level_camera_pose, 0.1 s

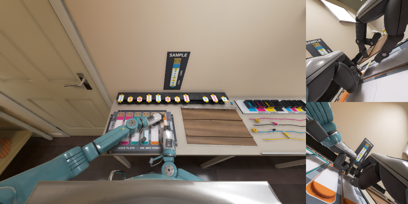R 72 585 271, 0 64 77, 13 -76 64, 6, tips 15 31 124, 15 62 125, 6 44 74. L 63 609 345, 52 80 30, -69 60 -40, 0, tips 21 -44 80, 17 -48 124, 6 -43 74. Base. Head 0 50. Camera 627, 0 77 64, 100 0 0
R518646318500564577513424564006t500500500i500500500m500500500 L516652336552580530431560460000t500500500i500500500m500500500 B500500500 E500500

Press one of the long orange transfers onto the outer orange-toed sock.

R524644316500564577513424564009t499498500i499502500 L515654336551581529430559460000i502511495
